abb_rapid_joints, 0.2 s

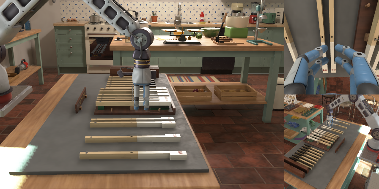R joints 12 43 86 0 51 -102, 902 -126 908, -1 0 -100, 0 100 0, 17, tips 18 -16 146, 18 16 147, -18 16 147, -18 -16 146. Torso joints 409. Base. Camera 866 -1159 1286, 4 95 -31, 100 -4 1
MoveAbsJ [11.5,43.5,86.3,0.2,50.7,-101.8], vmax, fine, tool0;
g_MoveTo 16.6;
Set_thumb [18.5,-16.4,146.3];
Set_index [18.4,16.2,146.7];
Set_middle [-18.4,16.5,146.9];
Set_ring [-18.4,-16.4,146.3];
Set_torso [409.4];
Set_base [0.0,0.0,0.0];

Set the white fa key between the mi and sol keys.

MoveAbsJ [16.1,44.9,83.7,0.1,51.7,-106.0], vmax, fine, tool0;
Set_thumb [18.5,-15.9,146.3];
Set_index [18.4,15.7,146.5];
Set_middle [-18.4,16.3,147.0];
Set_ring [-18.4,-15.6,146.2];
Set_base [0.0,0.1,0.0];
